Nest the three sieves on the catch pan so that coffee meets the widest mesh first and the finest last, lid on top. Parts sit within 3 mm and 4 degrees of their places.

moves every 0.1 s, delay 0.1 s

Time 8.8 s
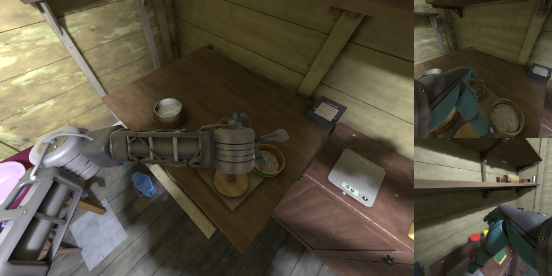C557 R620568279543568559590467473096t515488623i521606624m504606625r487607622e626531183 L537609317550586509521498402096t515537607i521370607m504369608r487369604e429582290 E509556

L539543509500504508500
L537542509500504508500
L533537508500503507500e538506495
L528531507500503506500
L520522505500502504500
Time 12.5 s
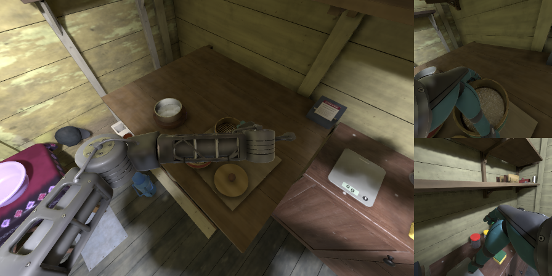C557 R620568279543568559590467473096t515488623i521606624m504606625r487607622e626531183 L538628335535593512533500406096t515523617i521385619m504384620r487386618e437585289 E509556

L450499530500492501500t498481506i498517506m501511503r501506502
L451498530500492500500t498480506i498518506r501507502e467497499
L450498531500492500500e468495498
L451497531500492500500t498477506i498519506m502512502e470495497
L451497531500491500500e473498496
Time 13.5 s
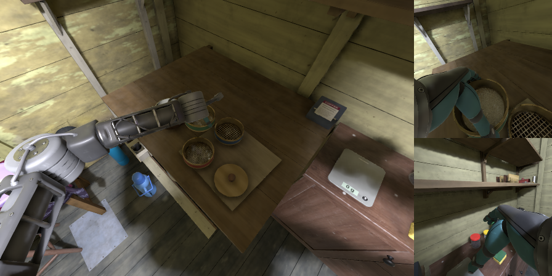C557 R620568279543569559590467473096t515488623i521606624m504606625r487607622e626531183 L487626365529593522558501418096t515523617i521385619m504385620r487387618e409583286 E509556

L451497531500492500500t498469508i498522507r501509503e486496496
L450498530500493500500e485496495
L450498530501493500500e488497496
L451499531501493500500e492499497
L455500529500493501500e496497498
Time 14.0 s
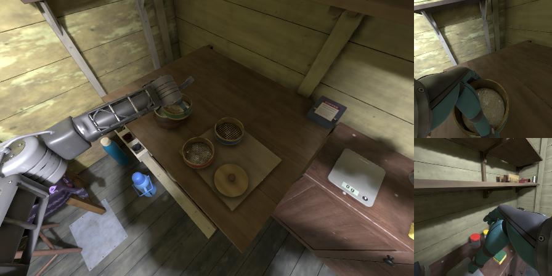C557 R620568279543568559590467473096t515488623i521606624m504606625r487607622e627531183 L461625381527593526568501427096t515523617i521386620m504385621r487387618e402582283 E509556

L461502525500493501500
L470502519500494500500
L479503513501495500500
L488502507501496500500
L495501503
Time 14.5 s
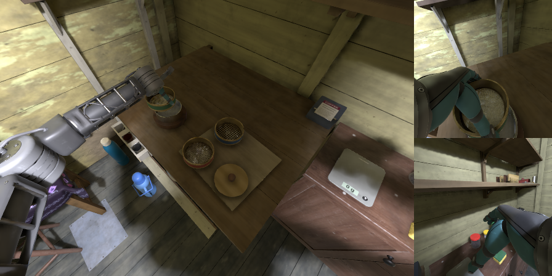C557 R620568279543568559590467473096t515488623i521606624m504606625r487607622e626531183 L444626391523593529575501434096t515523617i521386620m504385621r487387618e403582284 E509556

Lt499469508i498521506m502514502r501510503
hold
hold
L508501496499500500500
L515503493
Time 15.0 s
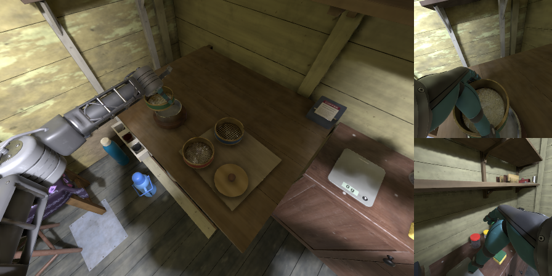C557 R620568279543568559590467473096t515488623i521606624m504606625r487607622e626531183 L445627391523593529576501435096t516523617i521386620m504385621r487388618e403582284 E509556

L520504491
L518504491499500500500
L512505494
L506507497
L502509499t497470508i497521506
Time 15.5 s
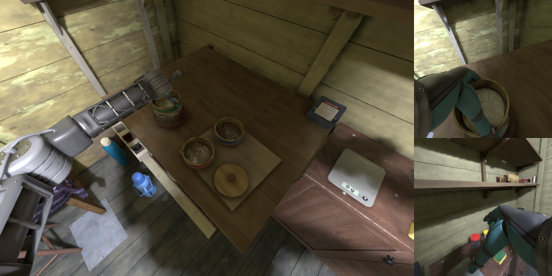C557 R620568279543568559590467473096t515488623i521606624m504606625r487607622e626531183 L452629388523593527576500435096t516524617i521386620m504385621r487388618e405583285 E509556

L501509499
L500508499502500498500
L499507499504500496500
hold
L500502499
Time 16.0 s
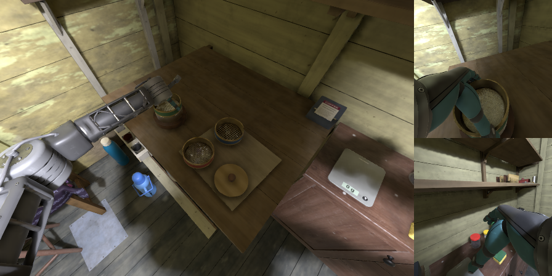C557 R620568279543569559590467473096t515488623i521606624m504606625r487607622e626531183 L452633387526592531576500435096t515524617i521386620m504385621r487388618e403586283 E509556

Li498520506r502511503
hold
L501501500
hold
hold
Lt498483506i498510503m501507501r501505502
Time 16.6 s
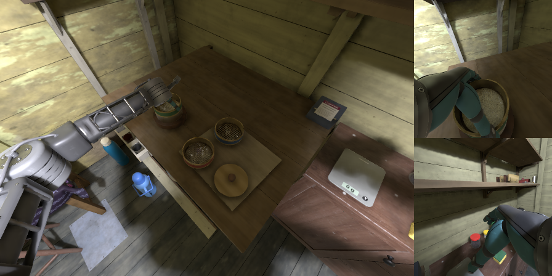C557 R620568279543568559590467473096t515488623i521606624m504606625r487607622e626531183 L452633387526592531576500435096t515524617i522385619m504385621r488387618e403586283 E509556

Lt501500500i500500501m500500501r500500501
Lt500502499i500498499m500498499r500498499
Lt500504497i500497498m500497497r500497497
Lt499505496i499495495m500495495r500495495
Lt498504496i499493493r500493494
Lt499501498i499494493r500495497
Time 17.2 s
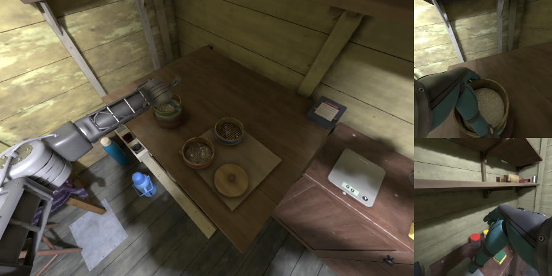C557 R620568279543569559590467473096t515488623i521606624m504606625r487607622e626531183 L453633387526592531576500435096t515530613i521378615m504379616r487381613e403586283 E509556

Lt500498501i500500499
Li500503502
hold
hold
hold
L499491500t500503498i500493495m500494495r500493494e498494500
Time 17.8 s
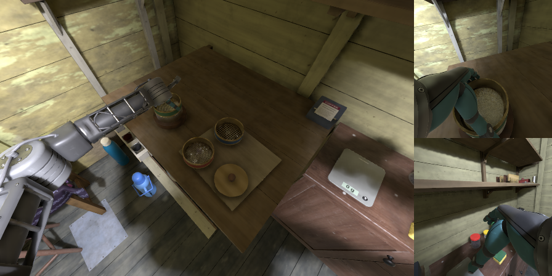C557 R620568279543568559590467473096t515488623i521606624m504606625r487607622e626531183 L453633387526592530576500435096t515528614i521379614m504378616r487378612e403586283 E509556

L500480499500501500500t500508493i500491493m500492493r500492493e497489501
L503467496500502500500t500508493i500493494r500493494e494484500
L508463489500504501500
L517472474499506501500
L525487461499508501500
